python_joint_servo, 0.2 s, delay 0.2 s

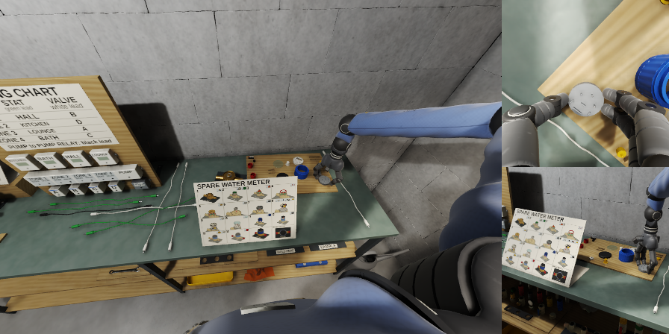R joints 92 69 -121 95 -61 -2 85, 654 -619 32, 1 0 -100, 86 50 0, 57, tips 0 -40 177, 15 39 178, -15 39 178. Torso joints 828. Base. Head -16 46. Camera 133 -32 824, 67 -19 -72, -28 -96 0
arm.servo_j([1.612, 1.205, -2.116, 1.665, -1.060, -0.043, 1.491])
arm.gripper.move(0.057)
arm.move_thumb(0.000, -0.040, 0.177)
arm.move_index(0.015, 0.039, 0.178)
arm.move_middle(-0.015, 0.039, 0.178)
torso.move(0.828)
base.move(0.000, 0.000, 0.000)
head.move(-0.279, 0.803)

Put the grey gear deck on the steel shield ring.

arm.servo_j([1.616, 1.208, -2.113, 1.669, -1.067, -0.043, 1.492])
arm.gripper.move(0.041)
arm.move_thumb(0.000, -0.029, 0.174)
arm.move_index(0.015, 0.031, 0.177)
arm.move_middle(-0.015, 0.030, 0.176)
head.move(-0.277, 0.803)
